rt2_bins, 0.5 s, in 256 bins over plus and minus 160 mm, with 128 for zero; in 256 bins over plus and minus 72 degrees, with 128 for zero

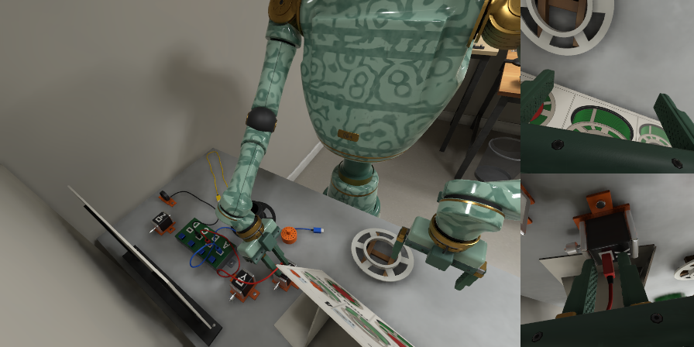R 488 -18 66, 0 58 -82, -100 1 0, 24. L 351 272 150, 1 0 -100, 0 100 0, 110. Base. Camera 714 188 697, -53 -51 -68, -59 79 -13

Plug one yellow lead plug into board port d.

0 124 82 181 127 139 106 200 128 128 128 128 128 128 0 128 128 128
